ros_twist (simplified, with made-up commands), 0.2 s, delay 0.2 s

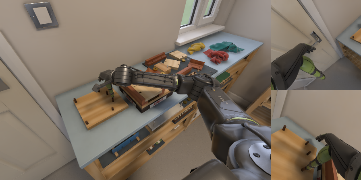R 592 -118 81, 28 5 -96, 94 18 29, 96, tips 15 -12 123, 24 106 124, 7 106 125, -10 40 66, -21 39 59. L 480 328 318, 0 0 -100, -100 0 0, 96, tips 15 12 123, 21 -106 124, 4 -106 125, -13 -107 122, -28 -104 102. Base. Camera 96 -36 513, 65 -33 -69, -45 -89 0

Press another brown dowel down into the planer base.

right_twist: {linear: {x: 0.003, y: 0.003, z: -0.027}, angular: {x: 0.00, y: 0.00, z: 0.00}}
right_gripper: {position: 0.096}
right_thumb: {thumb_x: 0.000, thumb_y: 0.000, thumb_z: 0.000}
right_index: {index_x: 0.000, index_y: 0.000, index_z: 0.000}
right_middle: {middle_x: 0.000, middle_y: 0.000, middle_z: 0.000}
right_ring: {ring_x: 0.000, ring_y: 0.000, ring_z: 0.000}
right_little: {little_x: 0.000, little_y: 0.000, little_z: 0.000}
left_twist: {linear: {x: -0.002, y: 0.000, z: 0.001}, angular: {x: 0.00, y: 0.00, z: 0.00}}
left_gripper: {position: 0.096}
left_thumb: {thumb_x: 0.000, thumb_y: 0.000, thumb_z: 0.000}
left_index: {index_x: 0.000, index_y: 0.000, index_z: 0.000}
left_middle: {middle_x: 0.000, middle_y: 0.000, middle_z: 0.000}
left_ring: {ring_x: 0.000, ring_y: 0.000, ring_z: 0.000}
left_little: {little_x: 0.000, little_y: 0.000, little_z: 0.000}
cmd_vel: {linear: {x: 0.000, y: 0.000}, angular: {z: 0.00}}
